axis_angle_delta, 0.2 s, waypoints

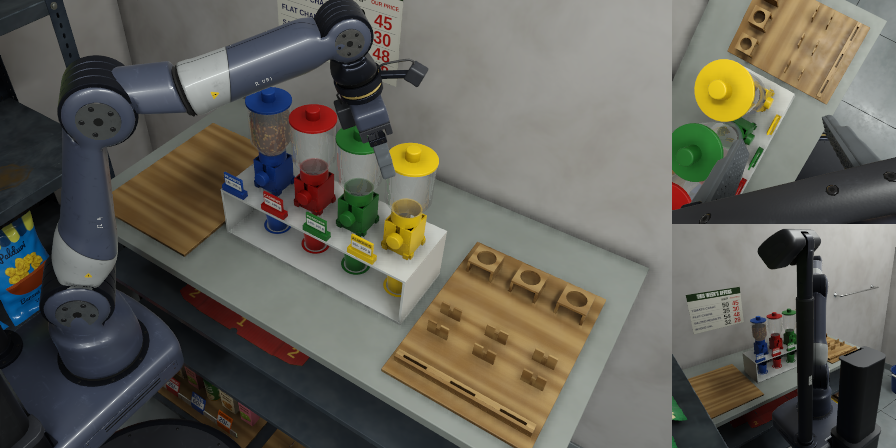R 443 -339 434, 21 -20 -96, -70 -71 -1, 80. Base. Camera -262 -751 1053, 59 42 -69, 58 -81 1

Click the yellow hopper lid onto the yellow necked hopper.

position: -1.7 0.0 0.3; rotation: 0.22 0.95 -0.22 0.4
base: 0.0 0.0 0.0
